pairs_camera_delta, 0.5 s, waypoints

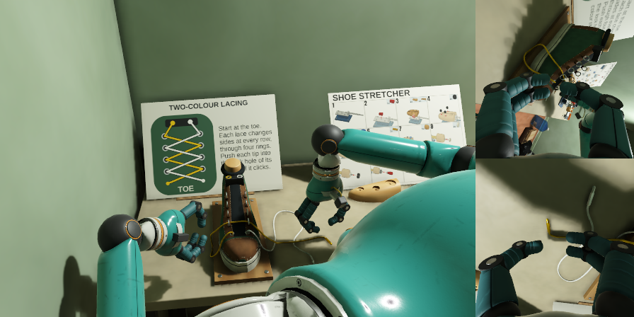R 209 170 943, 5 89 44, -94 19 -28, 32, tips 0 -25 129, 12 23 131, -12 24 131. L -77 159 841, 52 12 85, 19 -98 3, 13, tips 0 16 129, 12 -15 130, -12 -14 131. Base. Camera 613, -5 -90 -44

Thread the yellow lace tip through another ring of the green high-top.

R: position x=+0 y=-7 z=+30 rotation rx=+1.7 ry=+29.6 rz=+14.9 grip=+1 thumb thumb_x=+0 thumb_y=+1 thumb_z=+0 index index_x=+0 index_y=+0 index_z=+0 middle middle_x=+0 middle_y=+0 middle_z=+0 | L: position x=+0 y=+0 z=+0 grip=+1 thumb thumb_x=+0 thumb_y=+1 thumb_z=+1 index index_x=+0 index_y=+0 index_z=+0 middle middle_x=+0 middle_y=+0 middle_z=+0 | base forward=+0 left=+0 turn_left=+0.0
